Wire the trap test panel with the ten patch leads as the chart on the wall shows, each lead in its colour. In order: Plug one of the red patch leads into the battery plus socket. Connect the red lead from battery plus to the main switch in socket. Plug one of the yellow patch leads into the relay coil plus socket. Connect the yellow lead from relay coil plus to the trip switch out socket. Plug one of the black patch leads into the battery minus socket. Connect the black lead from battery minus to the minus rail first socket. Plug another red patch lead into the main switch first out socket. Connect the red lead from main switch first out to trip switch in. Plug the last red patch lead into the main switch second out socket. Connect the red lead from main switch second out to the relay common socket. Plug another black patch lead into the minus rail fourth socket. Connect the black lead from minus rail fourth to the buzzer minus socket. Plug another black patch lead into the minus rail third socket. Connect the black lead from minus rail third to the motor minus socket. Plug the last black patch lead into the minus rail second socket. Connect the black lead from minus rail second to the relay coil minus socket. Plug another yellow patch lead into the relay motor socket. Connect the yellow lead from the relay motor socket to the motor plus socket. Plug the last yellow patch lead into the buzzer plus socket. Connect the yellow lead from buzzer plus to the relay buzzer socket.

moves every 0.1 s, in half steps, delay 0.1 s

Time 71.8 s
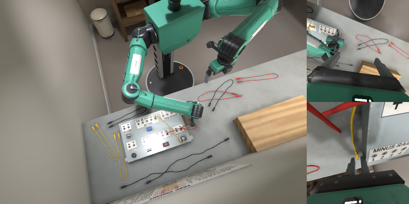C566 R520752349470586542408486463017e450676345 L560674361499600501589500546110e619630432

R500510502
R500510502
R501508502
hold
hold
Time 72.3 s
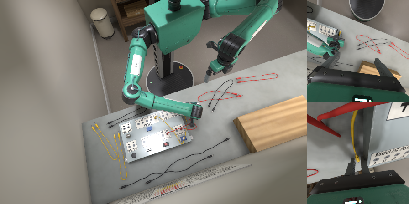C566 R520755349470585542408486463017e450678345 L560674361499600501589500546110e619630432

R500498502
R500500502498500500500
R500502500498500500482
hold
hold
hold
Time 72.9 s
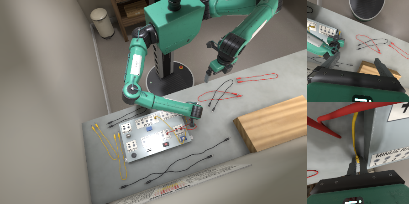C566 R520756349470586542408486463011e450678345 L560673361499600501589500546110e619630432

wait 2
R496472499
R493442496
R489410493499498498500
R489392493497498497500
R501382488489498493500
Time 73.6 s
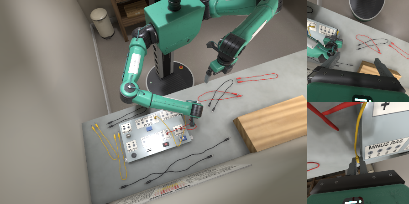C566 R518745347471586541408486463010e447673346 L560674360499600501589500546110e619630432

R522390485482496487500e495438511
R558414481477496484500e525448506
R590440477474496481500
R609468465474496481500
R609486449474496481500
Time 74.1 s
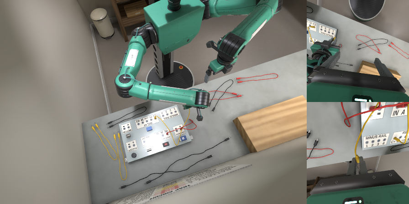C566 R529721342481595526408491462010e449660348 L560673361500600501589500546110e619630432

R587492421472494481500
R562490398472494481500
R535488383472496481500
R514488376472496481500e508502500
R490486374472496481500
